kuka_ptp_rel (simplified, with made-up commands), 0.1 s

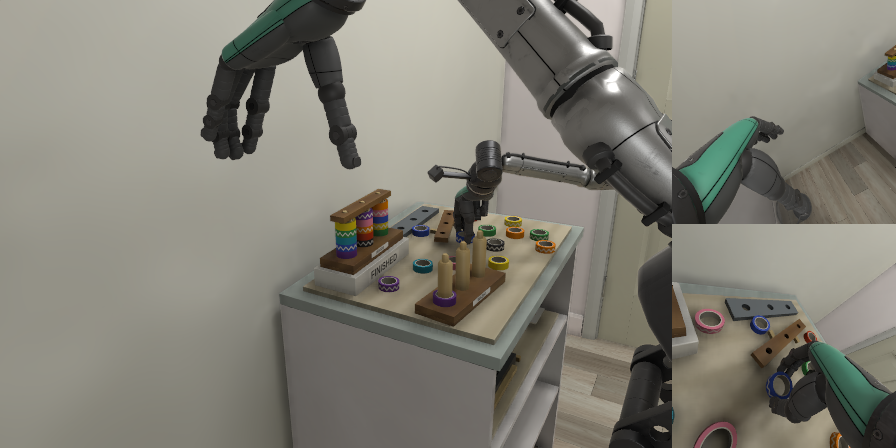R joints 32 39 -33 101 10 -99 82, 520 -306 50, 0 1 -100, 56 -83 -1, 35, tips 15 21 124, 23 71 125, 7 71 125, -10 40 62, -21 39 56. L joints 11 87 36 108 89 -95 16, 406 436 422, 0 0 -100, -100 0 0, 96, tips 15 12 123, 21 -106 124, 4 -106 125, -13 -107 122, -28 -104 102. Torso joints 276. Base. Camera 105 811 532, 53 -77 -36, -83 -55 -5

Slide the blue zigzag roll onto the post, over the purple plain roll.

R: PTP_REL {A1 0.67, A2 0.05, A3 -0.99, A4 2.85, A5 0.85, A6 -0.89, A7 -1.52}
R: GRIP(20.0)
R: SET_ring({ring_x 0.1, ring_y 0.0, ring_z -1.3})
